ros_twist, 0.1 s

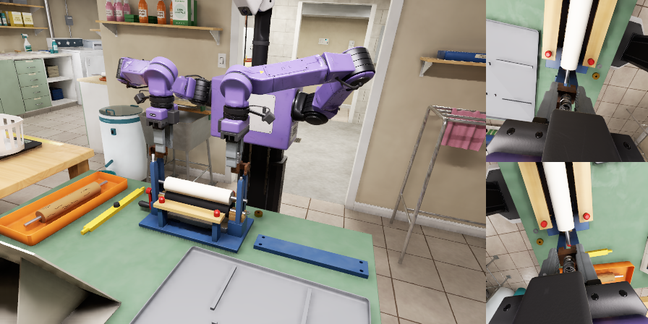R 493 -133 256, 0 0 -100, 100 6 0, 31. L 483 92 255, 0 0 -100, -100 -5 0, 31. Base. Camera 1193 381 586, -86 -32 -40, -37 93 6

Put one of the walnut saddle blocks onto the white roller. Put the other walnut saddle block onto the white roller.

right_twist: {linear: {x: 0.000, y: 0.000, z: 0.000}, angular: {x: 0.00, y: 0.00, z: 0.00}}
right_gripper: {position: 0.026}
left_twist: {linear: {x: 0.002, y: -0.003, z: -0.009}, angular: {x: 0.00, y: 0.00, z: 0.00}}
left_gripper: {position: 0.026}
cmd_vel: {linear: {x: 0.000, y: 0.000}, angular: {z: 0.00}}
